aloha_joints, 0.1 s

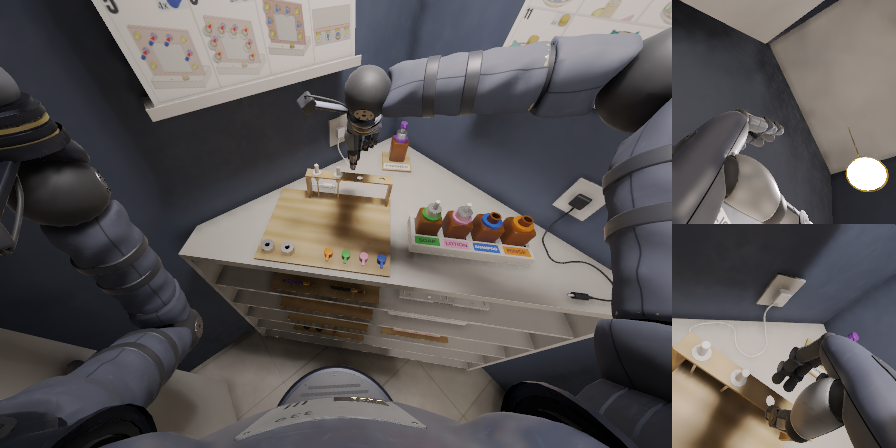R joints 113 23 -111 95 -107 70 -95, 604 -68 1044, -1 0 -100, 99 -14 -1, 22, tips 15 28 124, 24 65 126, 6 65 126, -10 40 67, -21 39 60. L joints 31 13 7 141 -27 1 108, 344 219 1435, 33 -63 70, 20 -68 -71, 96, tips 15 12 123, 21 -106 124, 4 -106 125, -13 -107 122, -28 -104 102. Torso joints 687. Camera 126 -3 1392, 62 -3 -78, -4 -100 0
[0.536, 0.221, 0.130, 2.456, -0.465, 0.012, 1.891, 1.00, 0.015, 0.012, 0.123, 0.021, -0.106, 0.124, 0.004, -0.106, 0.125, -0.013, -0.107, 0.122, -0.028, -0.104, 0.102, 1.975, 0.406, -1.944, 1.666, -1.865, 1.224, -1.659, 0.23, 0.015, 0.028, 0.124, 0.024, 0.065, 0.126, 0.006, 0.065, 0.126, -0.010, 0.040, 0.067, -0.021, 0.039, 0.060, 0.687]

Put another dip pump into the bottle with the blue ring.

[0.536, 0.222, 0.128, 2.457, -0.466, 0.011, 1.890, 1.00, 0.015, 0.012, 0.123, 0.021, -0.106, 0.124, 0.004, -0.106, 0.125, -0.013, -0.107, 0.122, -0.028, -0.104, 0.102, 1.930, 0.309, -1.938, 1.548, -1.875, 1.204, -1.673, 0.23, 0.015, 0.028, 0.124, 0.024, 0.065, 0.126, 0.006, 0.065, 0.126, -0.010, 0.040, 0.067, -0.021, 0.039, 0.060, 0.687]
